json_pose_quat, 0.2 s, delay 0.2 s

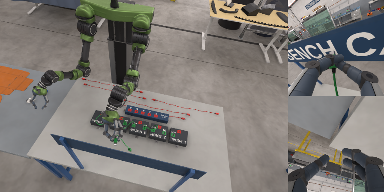R 710 -358 163, 68 11 -72, -43 86 -28, 27, tips 0 -23 146, 12 21 147, -12 21 146. L 913 280 414, 86 43 -26, 27 -83 -48, 0, tips 0 6 141, 12 7 141, -12 -18 148. Base. Camera 1242 441 1203, -63 -7 -78, -22 97 8
{"right": {"position": [0.710, -0.358, 0.163], "rotation": [0.369, -0.262, 0.890, -0.048], "gripper": 0.027, "thumb": [0.000, -0.023, 0.146], "index": [0.012, 0.021, 0.147], "middle": [-0.012, 0.021, 0.146]}, "left": {"position": [0.913, 0.280, 0.414], "rotation": [0.288, -0.793, 0.021, -0.537], "gripper": 0.000, "thumb": [0.000, 0.006, 0.141], "index": [0.012, 0.007, 0.141], "middle": [-0.012, -0.018, 0.148]}, "base": [0.000, 0.000, 0.000]}

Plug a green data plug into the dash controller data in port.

{"right": {"position": [0.710, -0.361, 0.162], "rotation": [0.369, -0.261, 0.891, -0.046], "thumb": [0.000, -0.023, 0.145]}, "left": {"position": [0.913, 0.277, 0.415], "rotation": [0.288, -0.793, 0.022, -0.537], "thumb": [0.000, -0.021, 0.123], "index": [0.012, 0.024, 0.129], "middle": [-0.012, 0.017, 0.129]}, "base": [0.000, 0.026, 0.000]}
